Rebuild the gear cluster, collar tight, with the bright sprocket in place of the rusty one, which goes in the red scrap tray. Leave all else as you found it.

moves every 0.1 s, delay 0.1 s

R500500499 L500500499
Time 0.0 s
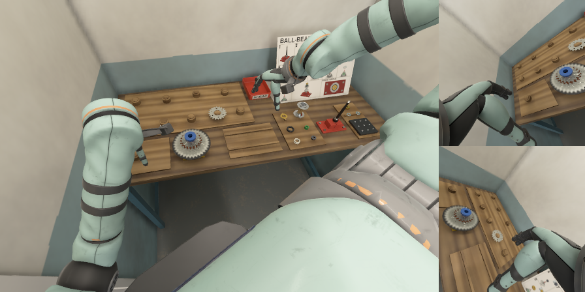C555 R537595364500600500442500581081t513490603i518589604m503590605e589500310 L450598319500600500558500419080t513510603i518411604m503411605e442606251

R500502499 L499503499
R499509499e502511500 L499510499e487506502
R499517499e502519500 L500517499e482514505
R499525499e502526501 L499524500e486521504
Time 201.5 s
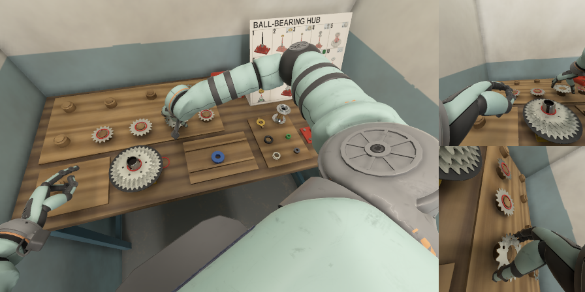C558 R470631361523594525416506554079t514507607i519598600m503598605e548561345 L427609288546571553561518423000t527434580i524408602m504466554e426617182

hold
hold
hold
R496495490
R491490480500501501500
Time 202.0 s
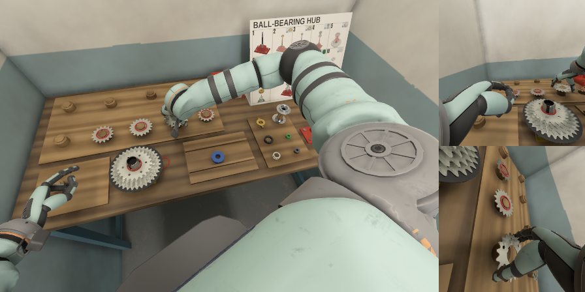C558 R470630361523594525416506554079t514507607i519598600m503598605e548561345 L427609288546571553561518423000t527434580i524408602m504466554e426617182

R486485470
R483480462499501501500e479494501
R481478457499502501500
R480478456499502500500
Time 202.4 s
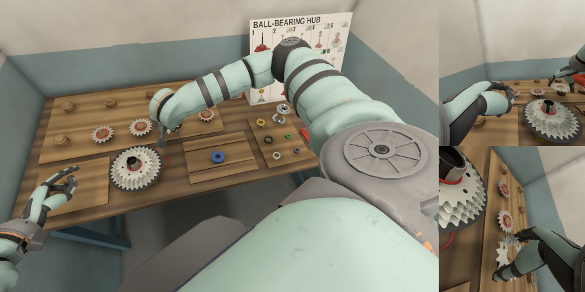C558 R463623347522595524417505556079t514507607i519598600m503598605e543559345 L427609288546571553561518423000t527434580i524408602m504466554e426617182

R479480455499502500500
R479483454
R479490453
R480496455
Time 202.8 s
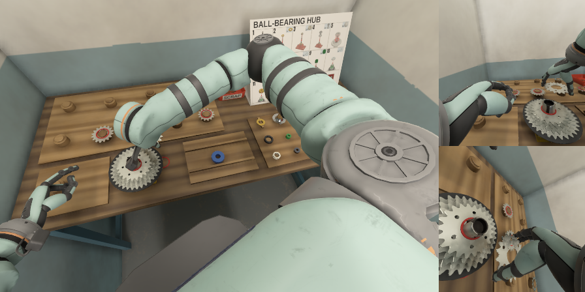C558 R454615327522595523418505558079t514507607i519598600m503598605e528558343 L427609288546571553561518423000t527434580i524408602m504466554e426617182

R483499461499500501500
R487502469
R493507482
R498510492
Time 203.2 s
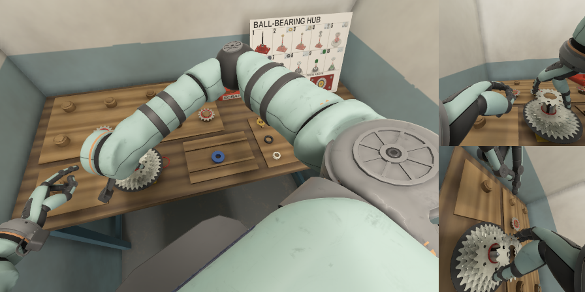C558 R447615311522595522418505558079t514507607i519598600m503598605e513559338 L427609288546571553561518423000t527434580i524408602m504466554e427617182

R500507497
hold
hold
hold
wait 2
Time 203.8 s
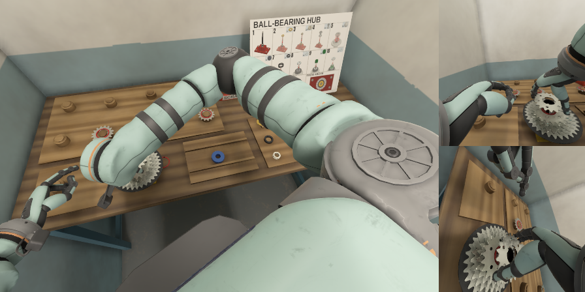C558 R446617310522595522418505558079t514507607i519598600m503598605e511561336 L427609288546571553561518423000t527434580i524408602m504466554e426617182

hold
R501502501
R502503502500500499500
R502502501
R501501500
R501501499
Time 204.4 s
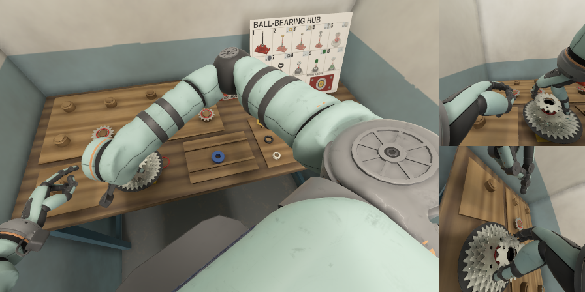C558 R447618311523595522418506558079t514507607i519598600m503598605e511561336 L427609288546571553561518423000t527434580i524408602m504466554e426617182

hold
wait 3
R500500499
R500500498501501501500
hold
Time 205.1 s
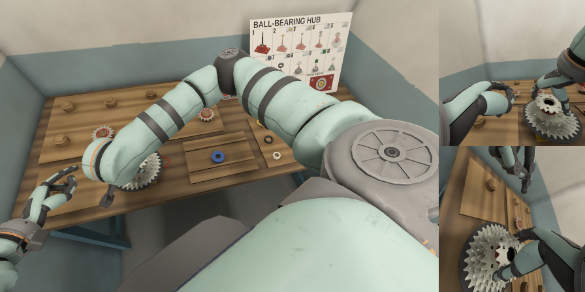C558 R447619311523595522418506558079t514507607i519598600m503598605e511561336 L427609288546571553561518423000t527434580i524408602m504466554e426617182

R501501499500500500500
R501502500
hold
hold
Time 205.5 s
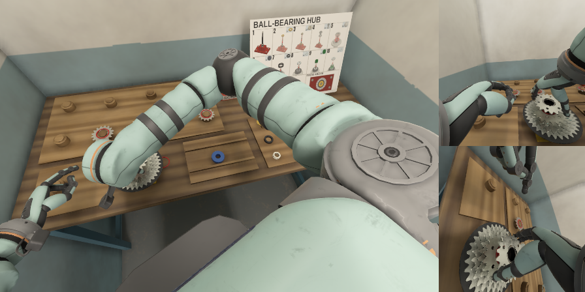C558 R447619311522595522419506558079t514507607i519598600m503598605e511562336 L427609288546571553561518423000t527434580i524408602m504466554e426617182

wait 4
R500502499
R500503499
R501503499
R501504499
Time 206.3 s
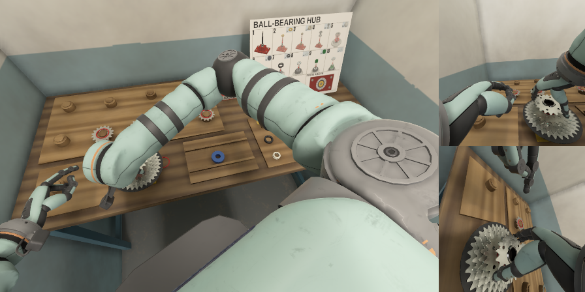C558 R446620310522595522419506558079t514507607i519598600m503598605e511562336 L427609288546571553561518423000t527434580i524408602m504466554e426617182

R501505500
R501505500
R501504500
R500503499
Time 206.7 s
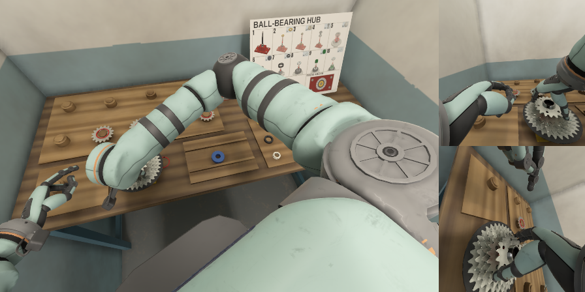C558 R447622310522595522419506558079t514507607i519598600m503598605e511564336 L427609288546571553561518423000t527434580i524408602m504466554e426617182

R500502499
hold
hold
hold
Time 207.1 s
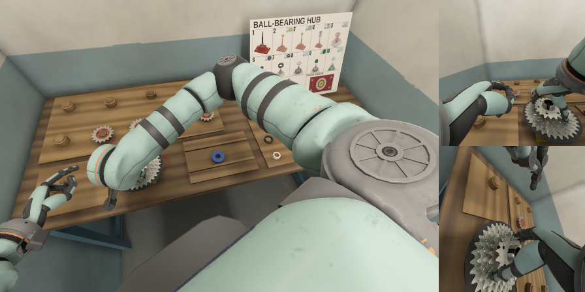C558 R446623310522595522419506558079t514507607i519598600m503598605e511564335 L427609288546571553561518423000t527434580i524408602m504466554e426617182

hold
Rt501499499i501502499m500505498
hold
hold
Ri501502499m500505498
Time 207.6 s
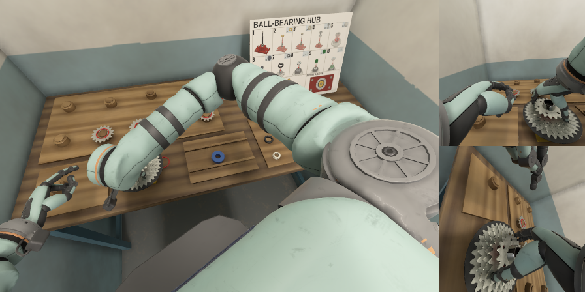C558 R446623310522595522419506558081t514506606i519599599m503601604e511564335 L427609288546571553561518423000t527434580i524408602m504466554e426617182

Rt501500500i500502499m500503499
hold
Rt500499500i500502499m500502500
hold
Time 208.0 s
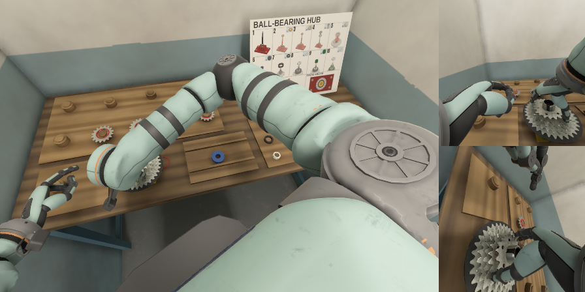C558 R446623310522595522419506558081t515505606i520601598m503605603e511564335 L427609288546571553561518423000t527434580i524408602m504466554e426617182

Ri500502499m500503499
Ri500502499
hold
Ri500502499m501502499
R501498500m501501499
R501488500m501501499
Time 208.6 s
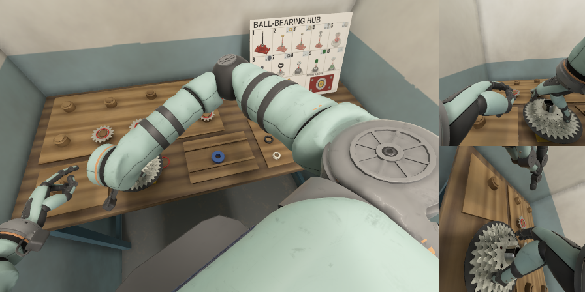C558 R447622311522595522419506558081t515504606i520605596m503609601e511564335 L427609288546571553561518423000t527434580i524408602m504466554e426617182

R502478500499500501500m500500499
R509477506496503505500
R517482514492507509500
R523491520489510513500
